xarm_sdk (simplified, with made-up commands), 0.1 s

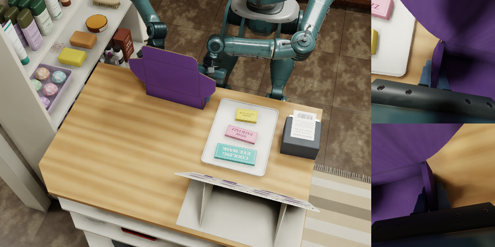R 512 -329 843, 49 -3 -87, -6 -100 -1, 18. L 528 -105 846, 50 -3 -86, -5 -100 0, 9. Base. Camera 1457 164 2051, -54 -21 -82, -30 95 -4
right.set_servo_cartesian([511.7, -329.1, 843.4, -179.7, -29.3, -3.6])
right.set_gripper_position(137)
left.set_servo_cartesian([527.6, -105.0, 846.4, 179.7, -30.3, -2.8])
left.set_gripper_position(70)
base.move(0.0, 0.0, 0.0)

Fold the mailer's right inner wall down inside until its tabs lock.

right.set_servo_cartesian([513.6, -330.6, 842.2, -180.0, -31.0, -3.5])
right.set_gripper_position(176)
left.set_servo_cartesian([530.5, -105.1, 844.0, 179.9, -30.8, -2.6])
left.set_gripper_position(0)
base.move(0.0, 0.1, 0.0)
